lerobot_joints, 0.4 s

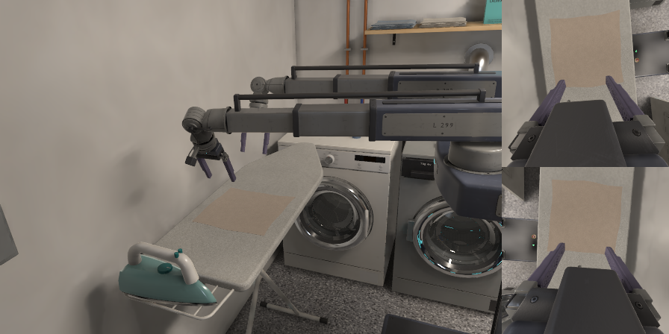R joints -3 157 157 24 -88 -86, 764 -30 1067, 0 41 -91, 100 -2 -1, 80. L joints 11 169 165 24 -95 -101, 770 212 1067, -1 -41 -91, -100 2 0, 80. Torso joints 796. Camera 137 1220 1596, 42 -82 -39, -90 -43 -8
{"right_j1.pos": -3.4, "right_j2.pos": 156.6, "right_j3.pos": 156.6, "right_j4.pos": 24.1, "right_j5.pos": -88.4, "right_j6.pos": -85.8, "right_grip.pos": 100, "left_j1.pos": 10.9, "left_j2.pos": 169.2, "left_j3.pos": 164.6, "left_j4.pos": 23.7, "left_j5.pos": -94.9, "left_j6.pos": -101.1, "left_grip.pos": 100, "t1.pos": 795.8}

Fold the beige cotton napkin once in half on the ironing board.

{"right_j1.pos": -3.4, "right_j2.pos": 156.6, "right_j3.pos": 156.6, "right_j4.pos": 24.1, "right_j5.pos": -88.4, "right_j6.pos": -85.8, "right_grip.pos": 100, "left_j1.pos": 10.9, "left_j2.pos": 169.0, "left_j3.pos": 164.5, "left_j4.pos": 23.6, "left_j5.pos": -94.8, "left_j6.pos": -101.0, "left_grip.pos": 100, "t1.pos": 788.2}
